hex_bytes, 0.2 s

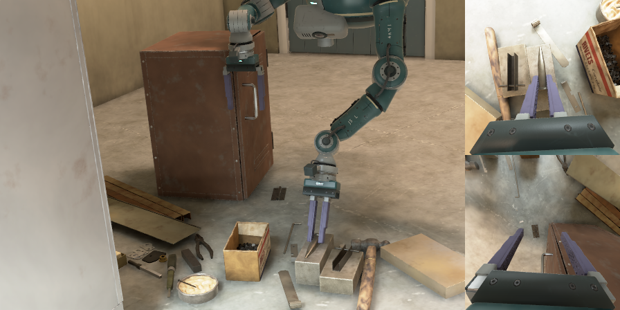R -5 521 1837, 0 100 -1, -94 0 35, 80. L 136 762 1491, -20 87 -45, -91 0 41, 16. Camera 841, -3 34 94, 100 8 0

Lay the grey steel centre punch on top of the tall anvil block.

8008008008008008000007FA80380C8008008009A8
